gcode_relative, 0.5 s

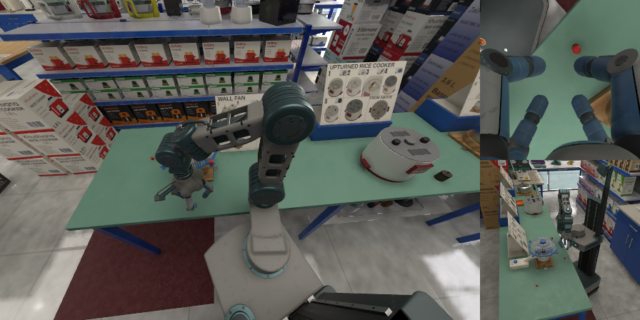R 339 147 983, 1 0 -100, 92 -40 1, 51, tips 0 -35 158, 35 0 158, 0 35 158, -35 0 157. Base. Head -28 51. Camera 7 127 1551, 56 -30 -78, -47 -88 0

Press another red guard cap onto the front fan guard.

G91 G1 X24.0 Y18.7 Z-45.0 A-0.3 B0.2 C0.0 S51.1
